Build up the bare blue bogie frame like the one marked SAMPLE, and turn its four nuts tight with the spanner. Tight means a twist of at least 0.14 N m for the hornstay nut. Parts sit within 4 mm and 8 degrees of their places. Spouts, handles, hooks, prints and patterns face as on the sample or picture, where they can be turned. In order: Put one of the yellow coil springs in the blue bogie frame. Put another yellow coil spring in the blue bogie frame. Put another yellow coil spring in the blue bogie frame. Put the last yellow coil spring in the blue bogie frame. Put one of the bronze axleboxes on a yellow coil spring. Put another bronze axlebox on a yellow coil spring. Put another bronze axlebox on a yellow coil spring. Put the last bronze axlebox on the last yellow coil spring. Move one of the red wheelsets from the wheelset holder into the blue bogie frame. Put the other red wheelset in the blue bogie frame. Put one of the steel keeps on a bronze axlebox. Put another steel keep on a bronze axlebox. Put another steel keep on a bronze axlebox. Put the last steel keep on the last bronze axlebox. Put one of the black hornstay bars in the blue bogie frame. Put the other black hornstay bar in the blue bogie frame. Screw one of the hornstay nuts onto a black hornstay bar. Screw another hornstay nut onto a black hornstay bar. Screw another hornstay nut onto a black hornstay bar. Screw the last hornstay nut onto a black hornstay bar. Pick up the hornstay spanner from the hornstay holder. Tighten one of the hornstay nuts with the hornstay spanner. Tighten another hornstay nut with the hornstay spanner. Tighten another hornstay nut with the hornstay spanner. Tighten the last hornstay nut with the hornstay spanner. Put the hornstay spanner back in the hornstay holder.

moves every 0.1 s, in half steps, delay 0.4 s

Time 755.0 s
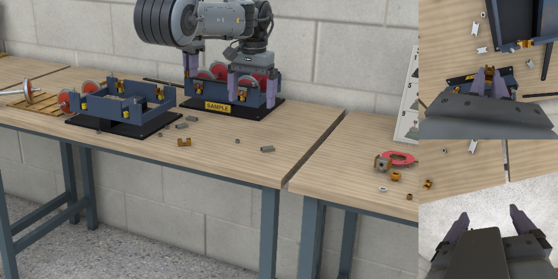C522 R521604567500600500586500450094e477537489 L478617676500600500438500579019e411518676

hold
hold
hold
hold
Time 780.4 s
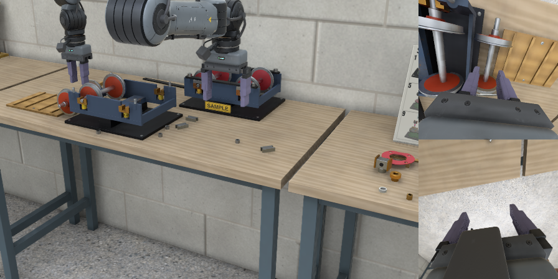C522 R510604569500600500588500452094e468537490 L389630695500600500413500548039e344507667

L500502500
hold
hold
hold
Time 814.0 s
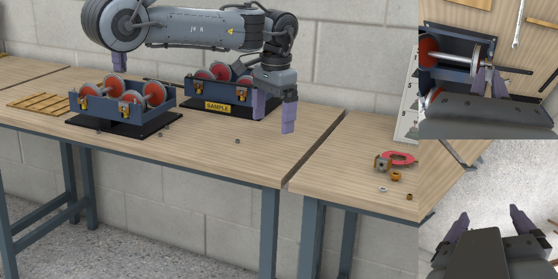C522 R535604528500600500552500415094e459537481 L423621701500600500548500588019e400480690

hold
hold
L500504500
L500508500501500502500
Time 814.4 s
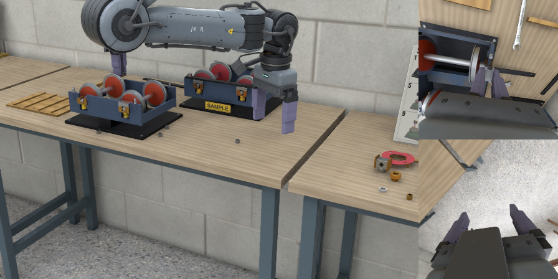C522 R535604529500600500552500415094e459537481 L423623701500600500548500588019e402482690

L499516498
L500520500
L498520501
L501516502
L500510500
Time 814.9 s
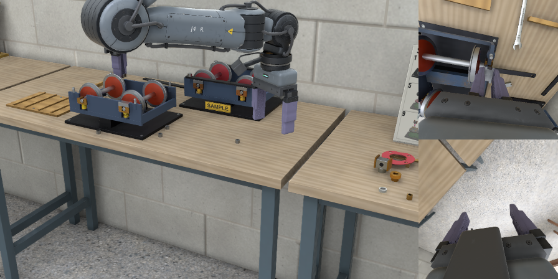C522 R535604529500600500552500415094e459537481 L423625701499600500548500588019e403483691

hold
hold
hold
L500500500500500500510
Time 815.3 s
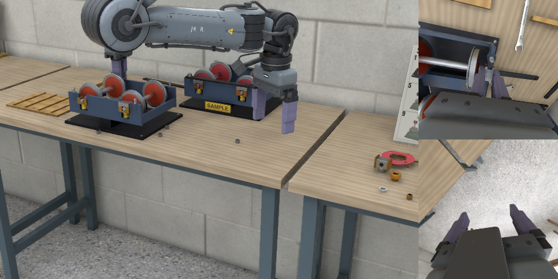C522 R535604528500600500552500415094e459537481 L423629701499600500548500588019e404486692

L500500500500500500503
L500490500
L500474500
L498456501
L501442502
L511450504500508500512
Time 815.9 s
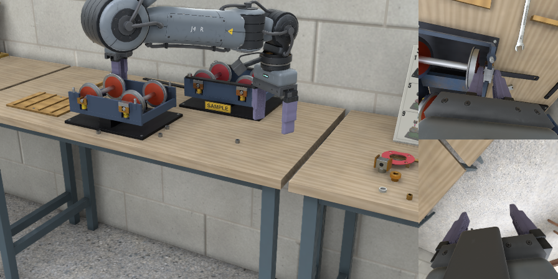C522 R535604529500600500552500415094e459537481 L423628701499600500548500588029e404486691

L526476507500520500500
L541498511499528498500
L549512514499532498500
L548516516500534500500
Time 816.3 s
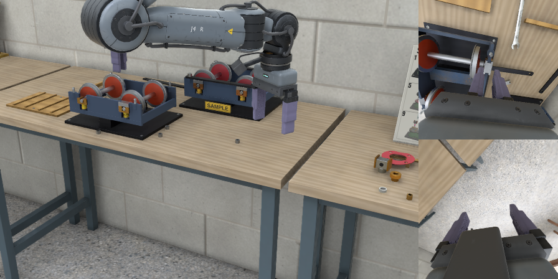C522 R535604529500600500552500415094e459537481 L424617702499600501550500586022e399477689

L550518515500536500500
L547520515500534500500
L549520514500534500500
L547522515500534500500
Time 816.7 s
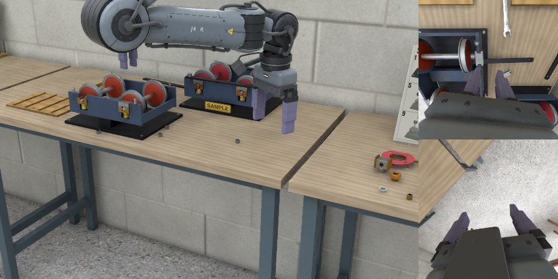C522 R535604529500600500552500415094e459537481 L434619704500600500569500572034e402481691

L546524515500534500500e538528515
L545526514500536500500
L546528515500536500500
L537536511500534500500
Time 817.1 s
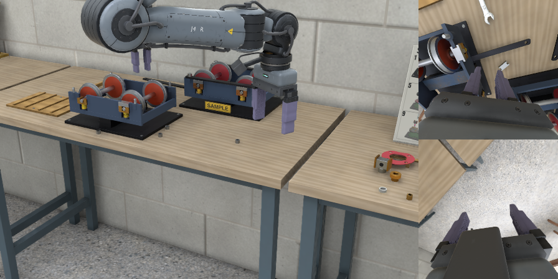C522 R535604529500600500552500415094e459537481 L444623707500600500586500551034e409488694

L534540510502534499500
L526544507500534500500
L519548506500534500500
L511542504500526500500
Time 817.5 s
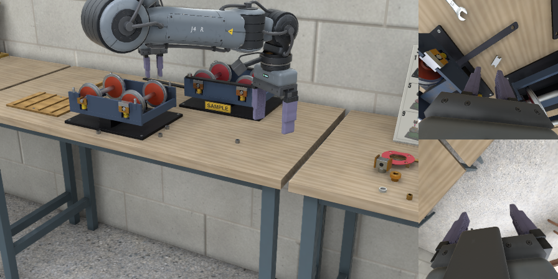C522 R535604529500600500552500415094e459537481 L454630710500600500596500527034e418495696

L504530500500514500500
L500518500
L498510501
hold
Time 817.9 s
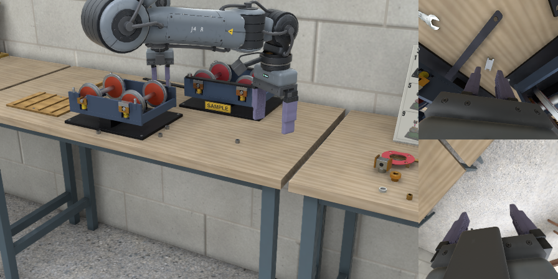C522 R535604528500600500552500415094e459537481 L458640711500600499600500503034e427503696

hold
hold
L501516502
L501530502
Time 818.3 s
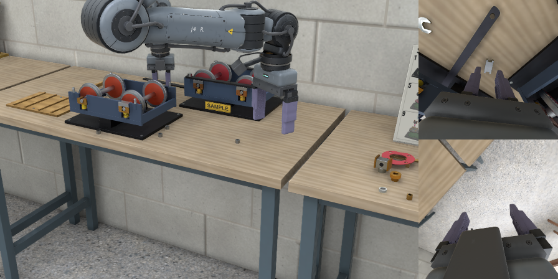C522 R535604529500600500552500415094e459537481 L458642712500600500600500501034e428505696

L502538499
L500536500
L500526500
L500516500500500500481
L501508502
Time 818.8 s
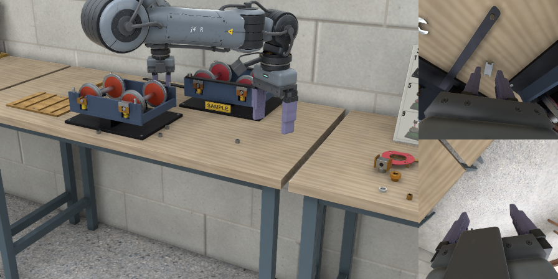C522 R535604529500600500552500415094e459537481 L458647712500600499600500501034e431510695

L500504500
L500502500
hold
hold
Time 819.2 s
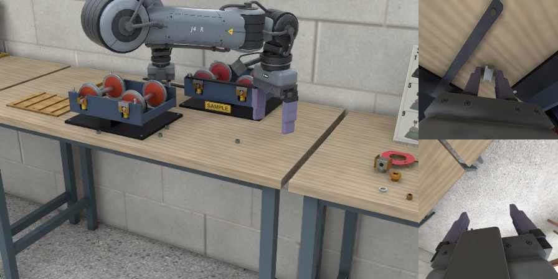C522 R535604529500600500552500415094e459537481 L458652712500600499600500501034e434513693

hold
hold
L500488500
L499470498502498499500
